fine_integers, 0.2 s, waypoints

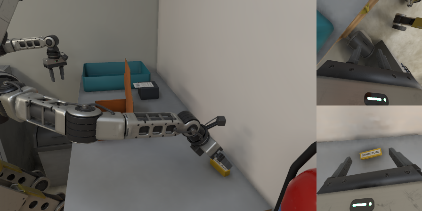R 471 -730 70, 59 -28 -75, -43 -90 0, 110. L 430 252 124, 0 0 -100, -100 1 0, 45. Base. Camera -160 -968 562, 70 57 -43, 64 -77 3
47084,-72974,6966,27359,-6212,10242,10969,42983,25233,12438,22049,-22294,3,4469,0,0,0

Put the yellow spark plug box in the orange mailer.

47085,-72974,5067,27365,-6212,10232,10969,42984,25233,10538,22049,-22291,-4,4469,-1,-2,3
